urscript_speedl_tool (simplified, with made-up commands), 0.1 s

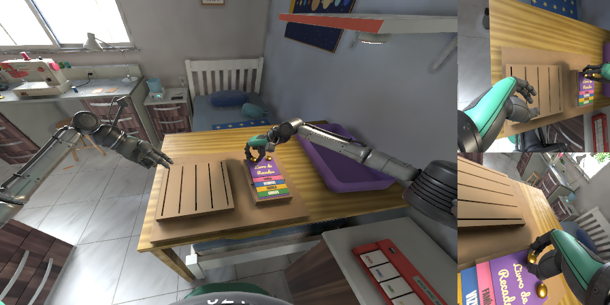R 108 470 458, 0 100 -1, -79 0 61, 16, tips 12 30 124, 24 60 126, 6 62 125, -10 43 56, -22 42 51. L -206 369 341, 82 45 -35, 11 -73 -67, 21, tips 11 -37 124, 21 -80 125, 4 -67 125, -10 -40 66, -22 -39 59. Base. Head -2 41. Camera 557, 0 69 73, 100 0 0

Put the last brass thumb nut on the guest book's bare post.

right: speedl(in_tool([0.010, 0.001, 0.000, -0.01, 0.01, 1.55]), a=5)
right: rq_move(250)
right: set_thumb([0.011, -0.011, 0.007])
right: set_index([0.000, 0.000, 0.000])
right: set_middle([0.000, 0.000, 0.000])
right: set_ring([0.000, 0.000, 0.000])
right: set_little([0.000, 0.000, 0.000])
left: speedl(in_tool([0.000, 0.000, 0.000, 0.00, 0.00, 0.00]), a=5)
left: rq_move(199)
left: set_thumb([0.000, 0.000, 0.000])
left: set_index([0.000, 0.000, 0.000])
left: set_middle([0.000, 0.000, 0.000])
left: set_ring([0.000, 0.000, 0.000])
left: set_little([0.000, 0.000, 0.000])
set_base([0.000, 0.000, 0.00])
set_head([0.00, 0.00])
